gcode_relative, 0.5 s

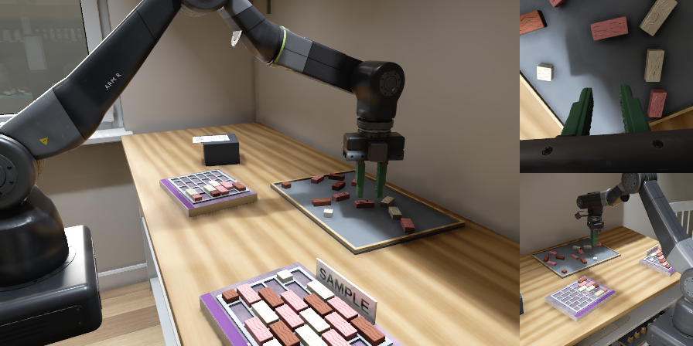R 711 -124 70, 0 0 -100, 90 -44 0, 28. Base. Camera 191 -702 370, 40 86 -32, 90 -43 -2

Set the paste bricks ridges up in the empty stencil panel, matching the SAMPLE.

G91 G1 X44.5 Y-57.3 Z-22.8 A0.0 B0.2 C-5.8 S28.3
